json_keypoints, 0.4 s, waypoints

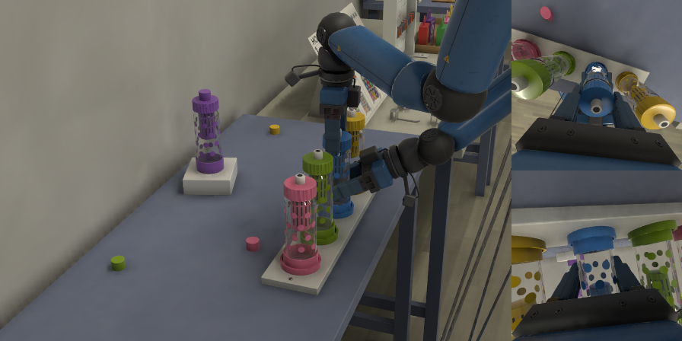R 423 -39 72, 87 25 -43, -28 96 -1, 58. L 420 -40 179, 0 0 -100, 12 -99 0, 56. Base. Camera 2 1284 793, 37 -82 -44, -92 -39 -4
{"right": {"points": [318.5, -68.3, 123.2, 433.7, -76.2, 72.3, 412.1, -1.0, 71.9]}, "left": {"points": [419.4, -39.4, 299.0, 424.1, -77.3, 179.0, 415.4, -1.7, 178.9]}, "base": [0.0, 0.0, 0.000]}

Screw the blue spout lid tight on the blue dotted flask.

{"right": {"points": [324.4, -69.8, 123.7, 442.6, -82.9, 72.7, 413.6, 9.0, 73.0]}, "left": {"points": [419.4, -39.5, 298.7, 423.0, -87.4, 178.6, 414.6, 8.4, 178.7]}}
